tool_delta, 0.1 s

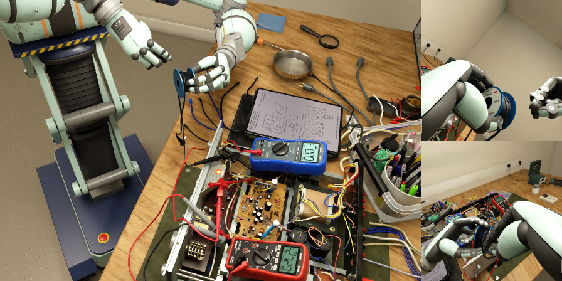R -76 517 691, 58 78 25, 39 1 -92, 0, tips 9 46 122, 21 47 124, 6 44 72, -10 40 64. L -26 561 666, -85 8 -52, -47 31 82, 37, tips 15 -20 123, 24 -73 125, 5 -71 125, -10 -43 56. Camera 879, 4 75 66, 100 -5 0

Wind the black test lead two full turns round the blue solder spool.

R492501500500501500500t502497500i500503501m500500500r500501499 L501500500500500500485t503475494i498512498m501510497r500501501
